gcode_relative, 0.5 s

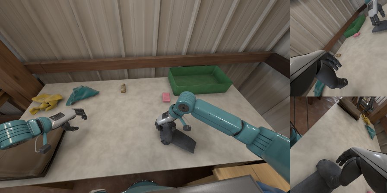R 374 -164 74, -11 -28 -95, 34 89 -31, 45, tips 14 17 124, 21 77 125, 4 77 125. L 435 264 143, 21 -15 -97, -79 56 -26, 41, tips 15 -19 125, 21 -74 125, 4 -74 125. Base. Head -8 48. Camera 123 -11 634, 66 -9 -74, -14 -99 0

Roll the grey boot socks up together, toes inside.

T1 G91 G1 X1.2 Y7.9 Z-16.6 A-4.4 B1.1 C0.0 S50.3
T1 M100 (thumb) 0.9 -2.7 0.0
T1 M100 (index) 0.1 2.1 0.0
T1 M100 (middle) 0.0 2.0 0.0
T2 G91 G1 X0.0 Y0.0 Z0.0 A0.0 B0.0 C0.0 S40.3
